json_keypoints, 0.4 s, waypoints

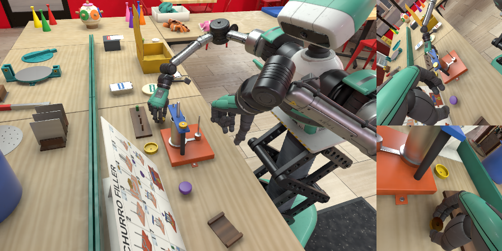R 556 -270 22, -1 0 -100, 65 76 0, 22, tips 15 28 124, 24 64 125, 6 64 125, -10 40 63, -21 39 57. L 484 217 315, 0 1 -100, -3 100 1, 30, tips 15 -24 125, 24 -69 125, 7 -69 125, -10 -40 66, -21 -39 60. Base. Camera 736 607 690, -26 -74 -62, -95 30 4
{"right": {"points": [557.0, -270.1, 142.1, 542.3, -285.5, 22.1, 569.4, -253.7, 22.0], "thumb": [15.2, 27.6, 123.8], "index": [24.0, 64.4, 125.3], "middle": [6.2, 64.4, 125.1], "ring": [-9.8, 40.0, 63.3], "little": [-20.9, 39.1, 57.1]}, "left": {"points": [483.9, 216.0, 434.8, 483.7, 241.6, 315.0, 484.9, 191.7, 314.7], "thumb": [14.8, -24.3, 124.5], "index": [23.9, -69.3, 125.4], "middle": [6.6, -68.9, 125.3], "ring": [-9.6, -40.0, 65.8], "little": [-21.1, -38.9, 59.6]}, "base": [0.0, 0.0, 0.000]}

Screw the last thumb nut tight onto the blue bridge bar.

{"right": {"points": [554.7, -261.0, 223.9, 544.9, -270.8, 103.9, 562.3, -250.5, 103.8], "thumb": [17.1, 44.3, 120.0], "index": [22.5, 54.3, 123.3], "middle": [6.2, 55.4, 122.2], "ring": [-9.7, 40.0, 58.9], "little": [-20.8, 39.6, 53.7]}, "left": {"points": [483.6, 216.1, 435.0, 483.4, 241.8, 315.1, 484.7, 191.7, 314.8], "thumb": [15.0, -24.4, 124.5], "index": [23.9, -69.1, 125.3], "ring": [-9.6, -39.9, 65.7], "little": [-20.8, -38.8, 59.6]}, "base": [-0.1, 0.2, 0.001]}
